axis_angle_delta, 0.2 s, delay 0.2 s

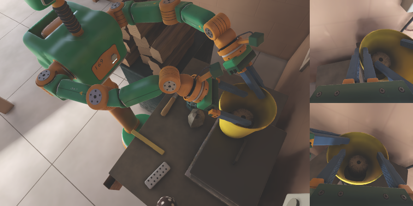R 628 57 390, 80 36 -49, 44 -89 7, 80. L 651 129 383, 79 -19 -58, -17 -98 10, 8. Camera 608 -222 870, -37 30 -88, 81 57 -15

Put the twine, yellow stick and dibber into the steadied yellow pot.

right position: -0.3 0.0 0.6; rotation: -0.59 -0.15 0.80 3.8
left position: 0.1 0.1 -0.1; rotation: 0.72 -0.09 -0.69 0.2; gripper: 0.5
